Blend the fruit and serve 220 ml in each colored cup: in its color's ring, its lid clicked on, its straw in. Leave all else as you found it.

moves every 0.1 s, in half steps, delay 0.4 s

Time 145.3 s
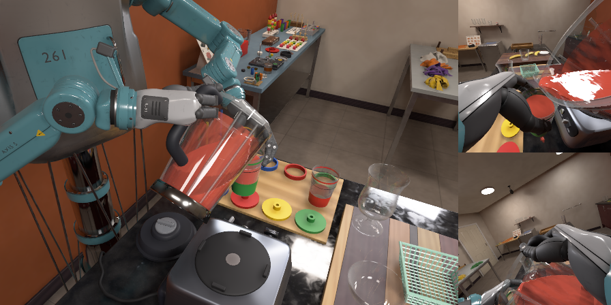C534 R494562377563533570577480440000t545553617i521540566m505540564e382587350 L513604400486579440402500522066t515494624i521413625m504413625e498568508

L519494528
R496496498500500500500 L530492542
R493500495502500496500 L534484547
R491502491506500495500 L532466545
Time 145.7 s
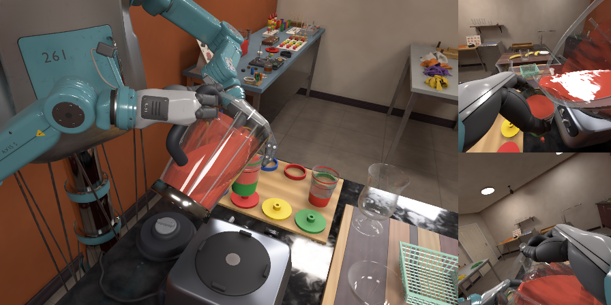C534 R494562377563533570577480440000t545553617i521540566m505540564e382587350 L513604400486579440402500522066t514494624i521413625m504413625e498568508

R491502489507500493500 L523448534
R491502491507498493500 L512430519
R489502491507498493500 L503418506
R489502491509500493500 L498412500
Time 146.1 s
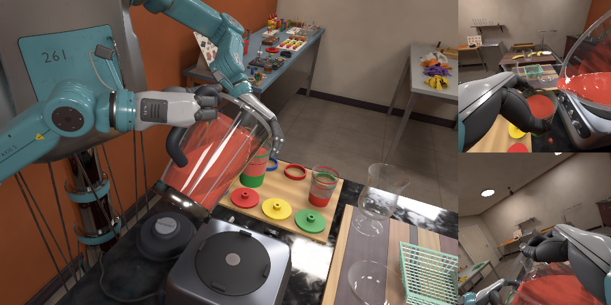C534 R494562377564530571577480439000t545553617i521540566m505540564e380588351 L519603408486579440402500522066t514494624i521413625m504413625e499562515

R491504489509500493500 L498414500
R491502491509500491500 L498414502
R491502491507500491500 L500414502e515466491
R491502491509498491500e484486473 L498414500
